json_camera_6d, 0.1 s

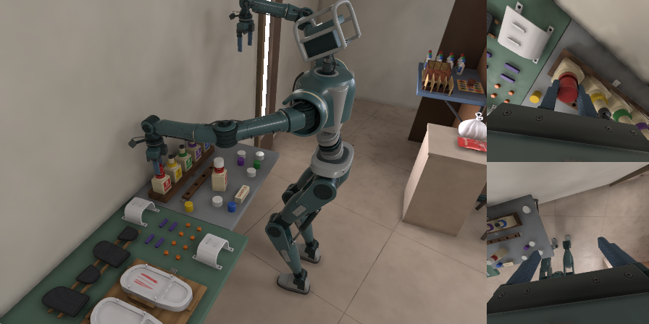R 9 -599 1738, -1 81 58, 42 -52 74, 110. L -353 27 1404, -2 81 59, 3 -58 81, 33. Base. Camera 985, 1 -81 -58
{"right": {"position": [0.009, -0.599, 1.738], "rotation": [-0.907, -0.251, 0.338, 0.421, -0.524, 0.741], "gripper": 0.110}, "left": {"position": [-0.353, 0.027, 1.404], "rotation": [-0.999, -0.031, 0.013, 0.028, -0.584, 0.811], "gripper": 0.033}, "base": [0.000, 0.000, 0.000]}

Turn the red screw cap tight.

{"right": {"position": [0.009, -0.599, 1.738], "rotation": [-0.907, -0.251, 0.338, 0.421, -0.524, 0.741], "gripper": 0.110}, "left": {"position": [-0.353, 0.027, 1.404], "rotation": [-1.000, -0.011, -0.016, -0.006, -0.585, 0.811], "gripper": 0.044}, "base": [0.000, 0.000, 0.000]}
